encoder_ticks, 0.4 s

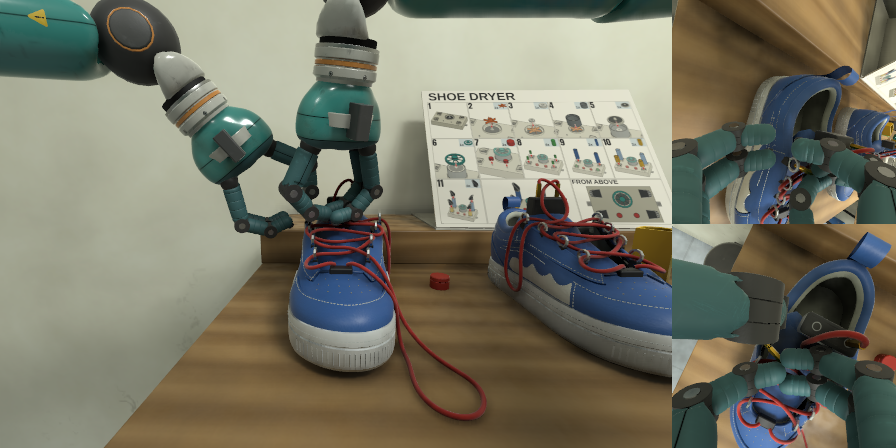R joints 116 44 -71 102 -100 85 -34, 527 8 103, 28 11 -96, 47 -88 4, 0, tips 0 -7 129, 12 5 131, -12 3 130. L joints 96 67 -61 110 -94 52 -9, 561 49 102, 31 -58 -75, 14 -75 64, 12, tips 0 15 129, 12 -15 130, -12 -14 131. Torso joints 379. Base. Head 0 10. Camera 188 0 159, 98 0 -17, 0 -100 0
3363,2551,1235,3212,913,3014,1660,0,0,-7,129,12,5,131,-12,3,130,3137,2805,1355,3300,982,2637,1942,12,0,15,129,12,-15,130,-12,-14,131,379,0,0,2048,2048,2162

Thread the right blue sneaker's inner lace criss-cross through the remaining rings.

3382,2504,1223,3160,917,3046,1710,0,0,-5,127,12,3,129,-12,2,129,3139,2809,1357,3319,971,2638,1959,7,0,14,129,12,-12,130,-12,-11,130,379,0,0,2048,2049,2162
